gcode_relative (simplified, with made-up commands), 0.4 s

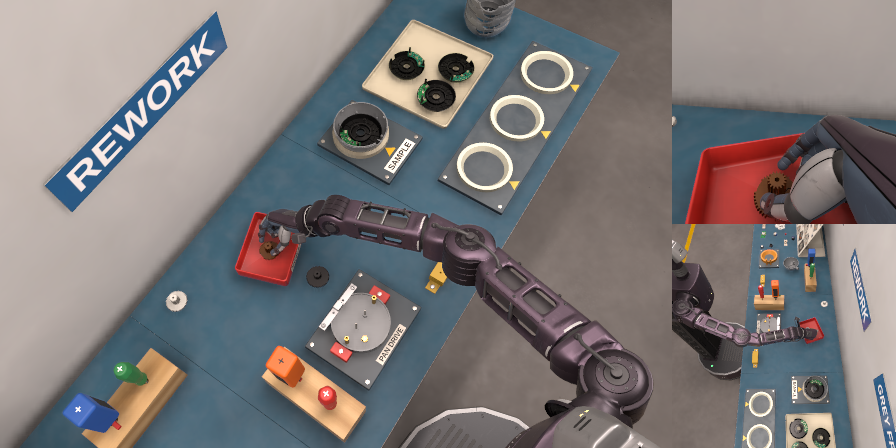R 721 -64 32, 9 61 -79, 99 -14 1, 16, tips 12 20 104, 13 59 106, 5 37 60, -8 34 54, -18 33 49. Base. Camera 254 181 1177, 31 -30 -91, -76 -65 -4

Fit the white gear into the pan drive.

G91 G1 X0.7 Y2.8 Z28.7 A0.1 B0.0 C-1.0 S17.2
M100 (thumb) -0.1 -1.0 0.0
M100 (index) 0.1 1.2 -0.4
M100 (middle) 0.0 -0.1 1.5
M100 (ring) 0.3 -0.1 1.2
M100 (little) -0.2 -0.1 0.9
